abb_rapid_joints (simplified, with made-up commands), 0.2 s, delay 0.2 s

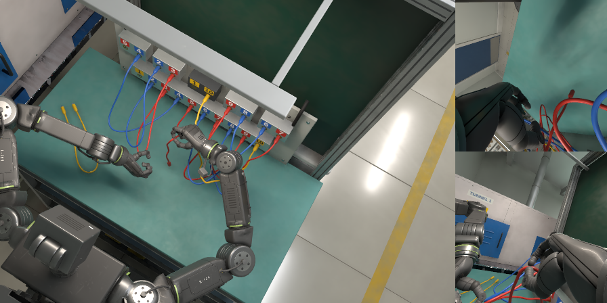R joints 70 38 -55 87 132 -52 -30, 540 -23 309, -18 72 -67, 39 68 62, 0, tips 14 31 91, 16 45 91, 5 38 53, -8 36 47, -18 35 43. L joints 108 45 -117 125 -102 22 90, 478 17 178, 80 -48 -37, 60 55 58, 14, tips 14 -21 90, 14 -58 91, 5 -37 63, -8 -33 56, -18 -33 50. Torso joints 660. Base. Camera 16 -312 1710, 38 8 -92, 49 -86 13
T_ROB_R: MoveAbsJ [70.4,37.8,-55.5,87.3,131.5,-51.8,-30.5], v10, fine, tool0;
T_ROB_R: g_MoveTo 0.0;
T_ROB_R: Set_thumb [14.3,31.2,91.2];
T_ROB_R: Set_index [15.9,45.0,91.3];
T_ROB_R: Set_middle [5.2,37.6,52.8];
T_ROB_R: Set_ring [-8.5,36.0,46.8];
T_ROB_R: Set_little [-18.3,35.4,42.7];
T_ROB_L: MoveAbsJ [107.9,44.9,-116.8,124.6,-102.2,22.2,90.0], v10, fine, tool0;
T_ROB_L: g_MoveTo 13.9;
T_ROB_L: Set_thumb [14.2,-20.9,90.4];
T_ROB_L: Set_index [14.1,-58.2,91.2];
T_ROB_L: Set_middle [5.2,-36.7,62.7];
T_ROB_L: Set_ring [-8.4,-33.4,55.9];
T_ROB_L: Set_little [-18.0,-33.0,50.3];
Set_torso [660.3];
Set_base [0.0,0.0,0.0];

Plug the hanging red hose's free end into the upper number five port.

T_ROB_R: MoveAbsJ [71.2,40.0,-58.3,90.1,132.8,-49.1,-25.4], v60, fine, tool0;
T_ROB_R: Set_thumb [17.2,47.9,80.4];
T_ROB_R: Set_index [18.7,31.4,82.3];
T_ROB_R: Set_middle [5.2,37.7,52.7];
T_ROB_R: Set_ring [-8.5,36.1,46.5];
T_ROB_R: Set_little [-18.0,35.5,42.9];
T_ROB_L: MoveAbsJ [68.3,51.7,-94.5,128.6,-147.1,21.8,128.9], v800, fine, tool0;
T_ROB_L: g_MoveTo 14.5;
T_ROB_L: Set_thumb [14.3,-20.1,90.4];
T_ROB_L: Set_index [14.1,-58.2,91.1];
T_ROB_L: Set_middle [5.2,-36.7,62.8];
T_ROB_L: Set_ring [-8.4,-33.4,56.2];
T_ROB_L: Set_little [-17.9,-32.7,49.6];
Set_base [0.1,0.0,0.0];
